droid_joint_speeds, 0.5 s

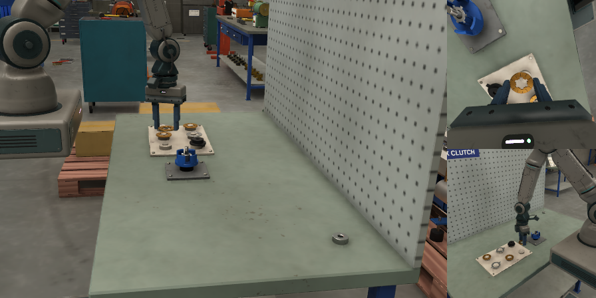R joints -28 36 -4 128 8 16 -50, 414 162 86, 1 0 -100, -92 39 -1, 49. Torso joints 563. Base. Camera 316 -1242 498, 18 93 -33, 98 -18 2

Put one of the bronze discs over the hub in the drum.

[0.58, -0.07, 0.09, 0.03, -0.21, 0.05, -0.75, 0.64, 0.000, 0.000, 0.000, 0.000]
